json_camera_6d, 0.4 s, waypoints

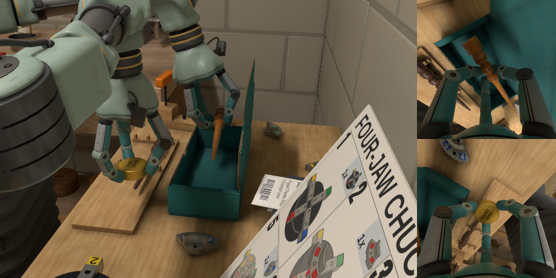R -117 42 688, 3 91 42, -99 -4 15, 40, tips 0 -27 146, 25 14 146, -25 14 146. L 13 -33 840, 31 88 35, 95 -26 -19, 17, tips 0 21 146, 11 -9 144, -11 -10 144. Camera 430, 2 -90 -43
{"right": {"position": [-0.117, 0.042, 0.688], "rotation": [-0.153, 0.423, -0.893, -0.988, -0.036, 0.152], "gripper": 0.040, "thumb": [0.000, -0.027, 0.146], "index": [0.025, 0.014, 0.146], "middle": [-0.025, 0.014, 0.146]}, "left": {"position": [0.013, -0.033, 0.840], "rotation": [0.073, -0.390, 0.918, 0.947, -0.261, -0.186], "gripper": 0.017, "thumb": [0.000, 0.021, 0.146], "index": [0.011, -0.009, 0.144], "middle": [-0.011, -0.010, 0.144]}}

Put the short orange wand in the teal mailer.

{"right": {"position": [-0.112, 0.042, 0.689], "rotation": [-0.153, 0.423, -0.893, -0.988, -0.034, 0.153], "gripper": 0.026, "thumb": [0.000, -0.019, 0.143], "index": [0.013, 0.007, 0.142], "middle": [-0.013, 0.007, 0.141]}, "left": {"position": [0.022, -0.031, 0.840], "rotation": [0.066, -0.396, 0.916, 0.943, -0.275, -0.187], "gripper": 0.003, "thumb": [0.000, 0.011, 0.142], "index": [0.008, -0.003, 0.141], "middle": [-0.008, -0.004, 0.141]}}
